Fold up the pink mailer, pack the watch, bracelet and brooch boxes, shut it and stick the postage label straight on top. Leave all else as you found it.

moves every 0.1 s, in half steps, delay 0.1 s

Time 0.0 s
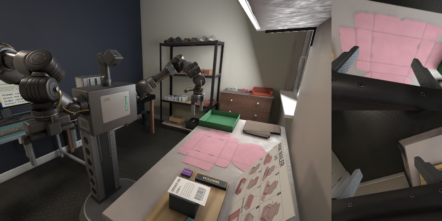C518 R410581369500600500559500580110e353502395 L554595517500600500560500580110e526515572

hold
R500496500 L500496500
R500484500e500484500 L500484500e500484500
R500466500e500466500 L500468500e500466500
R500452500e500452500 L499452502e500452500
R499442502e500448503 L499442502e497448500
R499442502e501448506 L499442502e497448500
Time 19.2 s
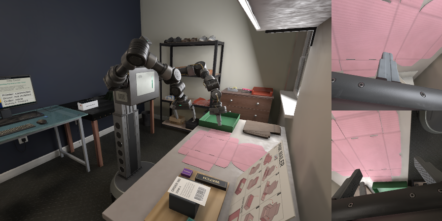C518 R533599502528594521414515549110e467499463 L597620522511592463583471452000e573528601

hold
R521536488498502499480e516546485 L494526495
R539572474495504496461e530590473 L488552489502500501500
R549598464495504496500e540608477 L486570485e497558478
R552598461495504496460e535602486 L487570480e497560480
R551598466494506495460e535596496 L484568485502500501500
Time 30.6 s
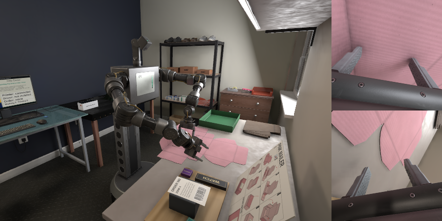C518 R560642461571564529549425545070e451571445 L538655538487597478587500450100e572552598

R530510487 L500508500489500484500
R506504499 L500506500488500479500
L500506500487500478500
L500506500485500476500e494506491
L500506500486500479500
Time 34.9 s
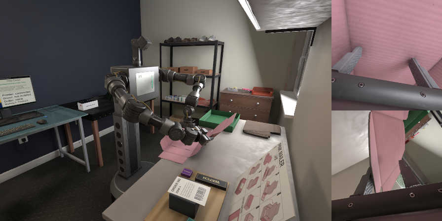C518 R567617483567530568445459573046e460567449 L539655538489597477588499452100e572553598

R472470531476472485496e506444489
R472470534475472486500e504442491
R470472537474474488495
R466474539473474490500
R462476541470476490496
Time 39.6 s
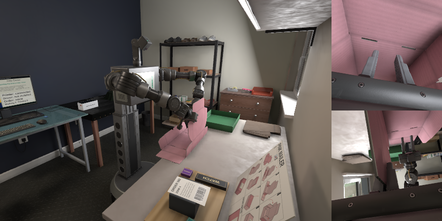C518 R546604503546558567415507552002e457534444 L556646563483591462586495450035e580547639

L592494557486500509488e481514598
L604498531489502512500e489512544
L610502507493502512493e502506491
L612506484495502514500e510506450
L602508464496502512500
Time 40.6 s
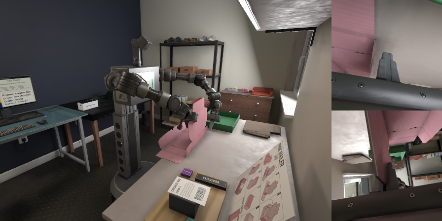C518 R546604502546558568415507552002e457534444 L589649560471582451585500448000e580555641

L440510523488492476500
L442508521488490469500
L442508511491488466500
L443508500492488464500e492516531
L444508491495488464500
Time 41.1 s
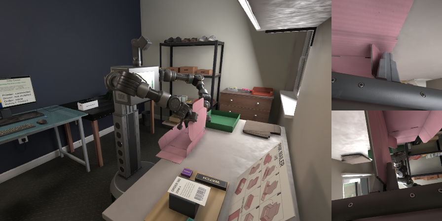C518 R546604503545558568414507551002e457534444 L577651564490582443587479455000e578558654

L445508476501490468500
L446510462509492474500
L455508446514494481500
L466506439517494488500
L482502431514496491500e503488375
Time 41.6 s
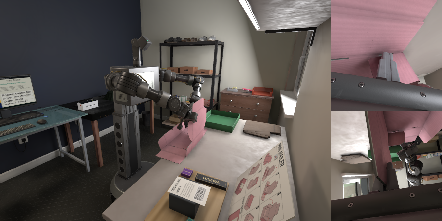C518 R546604503545558568414507551003e457534444 L563653557515583446582459460000e578562645

L495500426512498494500
L513500425
L525500434
L522500457
L510498487
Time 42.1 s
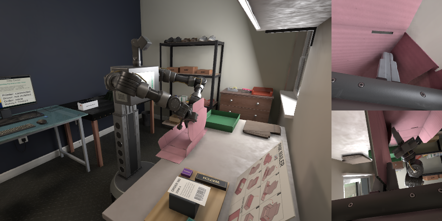C518 R546604502545558567415507552002e457534444 L563653541520586453581459458000e578561621

L489498534
L479500574501502498500e510496560
L493500600504510495500e509490582
L517498600508522493500e510480597
L545494591510528493500e505472596
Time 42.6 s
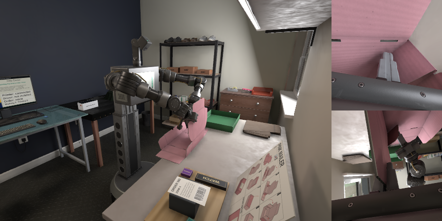C518 R546604502546558567415507552002e457534444 L563653552520586454578458454000e579559634

L556490582510530493500e502466591
L533490590509528494500e496470592
L495494604510526497500
L463498612510526500500e479500612
L450498610510526500500
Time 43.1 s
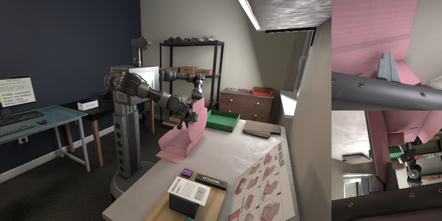C518 R546604502546558567415507552002e457534444 L569651573514589457564459436000e579553653

L435502601510526500500
L417504585508528499500
L400506563508528499500e479522544
L396508535508528499500e493532510
L410510483506518499500e518534443
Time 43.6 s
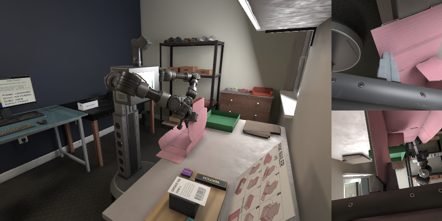C518 R546604503546558567415507552002e457534444 L552651596505592461547464420000e572556673

L431510438
L460506440502502501500
hold
L498500496
hold
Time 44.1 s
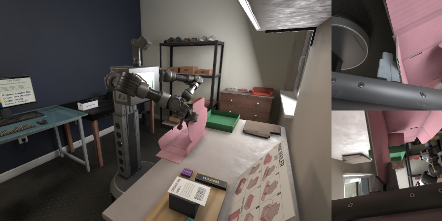C518 R546604502546558568415507552002e457534444 L537653588502593464540466415000e576562657

hold
L528500489504508495500
L554498481508518489500
L565496466511522486500
L556494452511522486500
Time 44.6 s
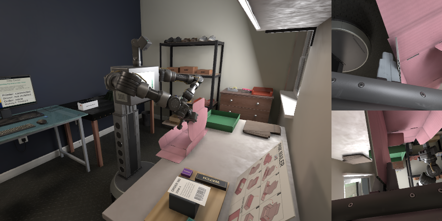C518 R546604503546558567415507552002e457534444 L543653586504594466532467411000e578558653

L541494438510520487500
L526496432508520489500e509478404
L508496429506522492500
L494494428503522492500
L478494433503522492500
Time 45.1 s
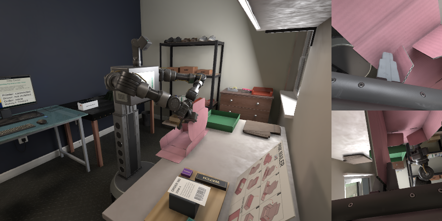C518 R546604502546558567415507552002e457534444 L550652571506596472512471405000e580554632

L463496440500522493500
L447496450502518494500
L446498465500512497500
L488500496497514498500e498502499
L538502529492520497500e515502584
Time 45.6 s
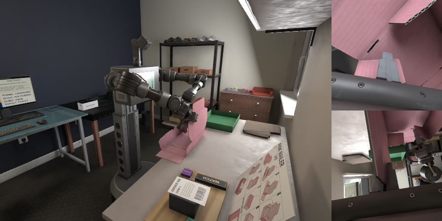C518 R546604502546558567415507552002e457534444 L541651559507596472498472404000e578554616

L560504553488528499500e515504634
L550506563486534499500e509508649
L530506567485536496500
L514502571485538494500
L510498573483536490500
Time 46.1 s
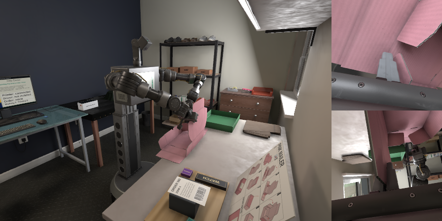C518 R546604503545558567415507551002e457534444 L550652570501593463475464410000e579556643

L514494575481534486500
L518488576482532481500
L518486576482530481500
L519488574480530480500
L523492577480528480500
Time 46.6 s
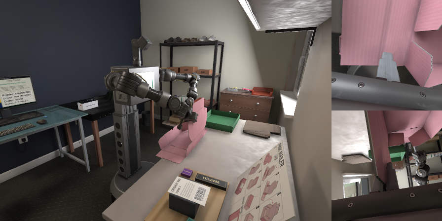C518 R546604503545558567415507551002e457534444 L554649591500585448445457429000e568557682

L531500583477524478500
L537508588474520478500
L544520588471518478500
L544528575471516478500
L530544530479512484500
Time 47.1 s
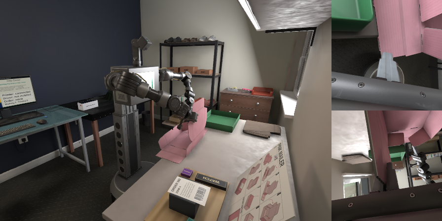C518 R546604503546558567415507551002e457534444 L563651611503572431425456450000e552555703

L514560478489506492500
L503568440
L499564434498500499500
L498540456
hold
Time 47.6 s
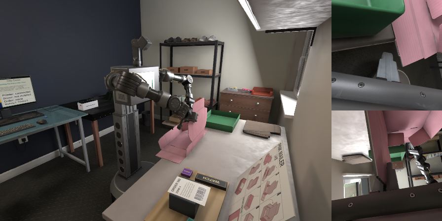C518 R546604503545558567415507552002e457534444 L566664605504566425421456457000e558565693

L500502497
hold
hold
R502504497500500503500 L494476488
R505504496501500506500 L490450477
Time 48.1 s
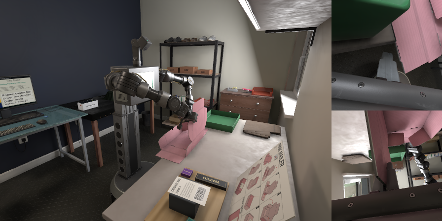C518 R546604503546558567415507552002e457534444 L565666603504566425421457457000e559567691

L492426467500496503500
L498420459501494506500
L511422448500490510500
R499504502499498502500 L523428440503486512510e523468480
L529434434508482513507
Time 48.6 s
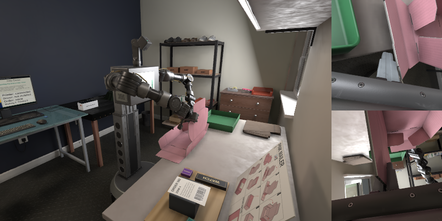C518 R547604502545558567415505552002e458534445 L565649594505567426425453453000e561560692

R500504500 L528438433513480512515
L524442431517478510500
R497504500 L522448427517478510522
R492504504497498498500 L511454421518474509500
R487504508496498495500 L497460420518474509513
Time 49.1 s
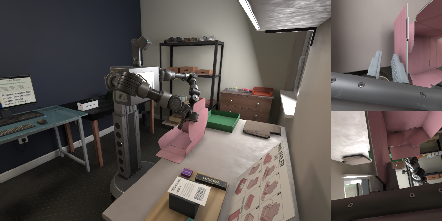C518 R547604502545559567415505552002e457534444 L571635577510576435440453435026e571553676

R487504508 L473468422520476503500
L457474430520480500511e544452348
L457468450514488498500
L467464470504494501505
L470484477495498504500
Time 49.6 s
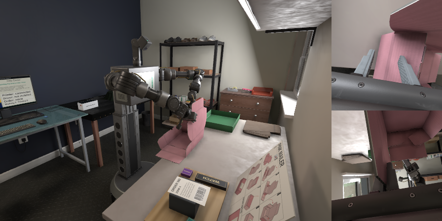C518 R545604503546558568414508551002e456534444 L564626562519584449452462421055e580542648

L466508475491500506500
L474516481
L487510488
R503504500 L495504496499502502500
hold
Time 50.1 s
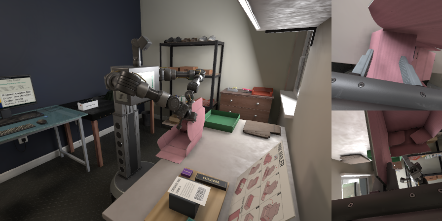C518 R545604503545558568414507550003e457534444 L560627558517582446453458422055e580545646

L498502499499500502500
L492510494498498503512
R500504500498502499500 L480526487495498504500
R499504502 L473538482499496502517
R499504502 L473542482508498496500
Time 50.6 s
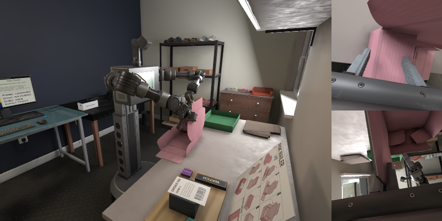C518 R545604503545558568414508550003e457534444 L558628557517581444455456422067e580548646

R499504502498500499500 L480540483520500490503
R499504502 L485540486529502484500
R499504502 L492540491533500482497e485472349
R498502503498500499500 L495538496536500482500e473474350
L499538502537500480491e462482354
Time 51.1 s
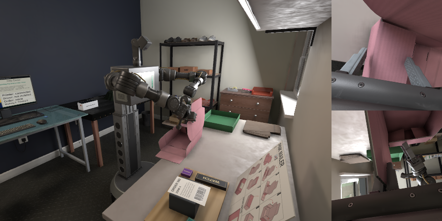C518 R544604504545558568414509550003e456534444 L554637554525587457453472416080e579547622

R498502503500498500500 L502538504539502482500e456488365
Re499496502 L502534507532500484500e459498397
hold
hold
hold
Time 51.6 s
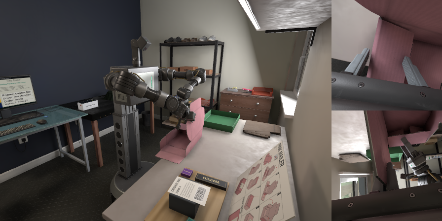C518 R543604504545558568413510549002e456533444 L554639553537590475451496413070e572542597

hold
L504536505
L504536505513500500506
L501528506504500505500
L498520506493502510509
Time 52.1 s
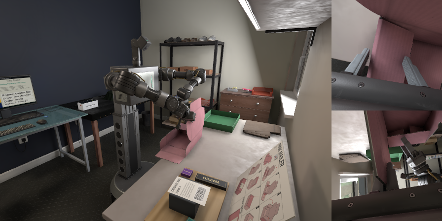C518 R543604504545558568413510549002e456533444 L554639553537590474451495413070e572542598

L495508504484502515500
L493494502480502517500
L495482504475500516500
L498476506472500517500
L501482506480500513500
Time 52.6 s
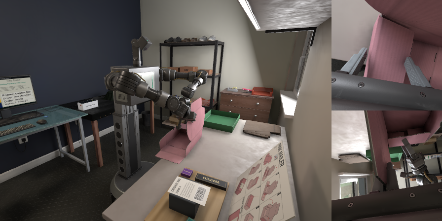C518 R544604504544558568413509549002e456533444 L553637554525587458453473416079e579548623

L503490502
hold
hold
hold
L498500499498500499494
